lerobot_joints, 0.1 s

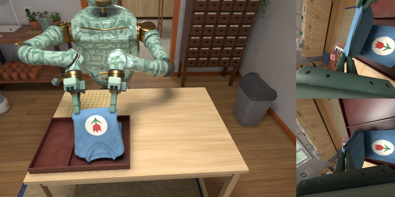R joints 104 24 -85 94 -154 86 139, 664 -60 966, 69 12 -71, -72 5 -69, 6. L joints 84 20 -57 95 70 -106 2, 664 78 968, 69 -11 -71, -72 -6 -69, 8. Torso joints 206. Base. Camera 1276 175 1479, -80 6 -60, 6 100 2
{"right_j1.pos": 103.9, "right_j2.pos": 24.5, "right_j3.pos": -85.5, "right_j4.pos": 93.8, "right_j5.pos": -153.9, "right_j6.pos": 86.0, "right_j7.pos": 138.9, "right_grip.pos": 6, "left_j1.pos": 83.7, "left_j2.pos": 20.3, "left_j3.pos": -57.2, "left_j4.pos": 94.9, "left_j5.pos": 69.7, "left_j6.pos": -106.3, "left_j7.pos": 1.6, "left_grip.pos": 7, "t1.pos": 206.3, "forward.pos": 0.0, "left.pos": 0.0, "turn_left.pos": 0.0}

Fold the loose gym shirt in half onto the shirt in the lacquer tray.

{"right_j1.pos": 103.9, "right_j2.pos": 24.8, "right_j3.pos": -85.7, "right_j4.pos": 95.1, "right_j5.pos": -154.5, "right_j6.pos": 86.7, "right_j7.pos": 139.6, "right_grip.pos": 6, "left_j1.pos": 83.3, "left_j2.pos": 20.7, "left_j3.pos": -57.4, "left_j4.pos": 96.2, "left_j5.pos": 69.9, "left_j6.pos": -107.1, "left_j7.pos": 2.7, "left_grip.pos": 5, "t1.pos": 206.3, "forward.pos": 0.0, "left.pos": 0.0, "turn_left.pos": 0.0}
